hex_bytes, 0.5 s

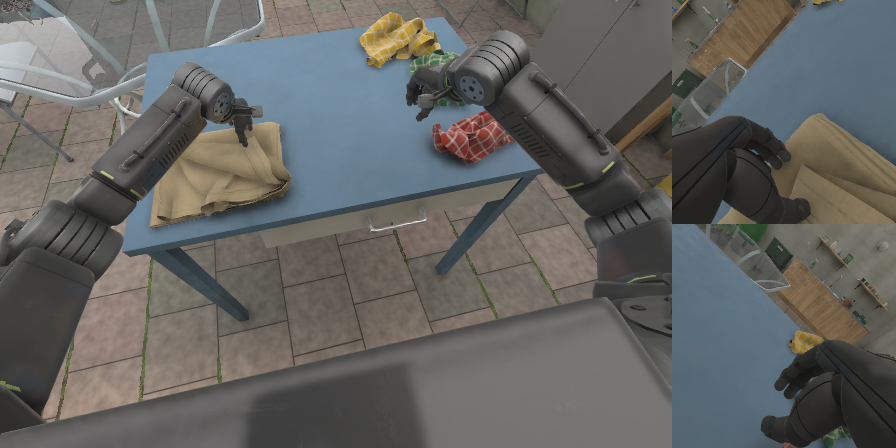R 161 398 495, -5 98 17, -28 -17 94, 26, tips 12 20 104, 18 59 105, 3 59 105, -11 59 102, -23 61 91. L -206 485 514, 0 100 -2, 4 -2 -100, 40, tips 12 -13 104, 18 -65 105, 3 -66 106, -10 -66 102, -23 -68 91. Base. Head -12 60. Camera 1331, 0 87 50, 100 0 0

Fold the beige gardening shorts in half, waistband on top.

800800800800800800AC78008008008008008008008008008008008008008008008087FB9147E98057F0811800800800800800800800800800800800800800800800800800800800800
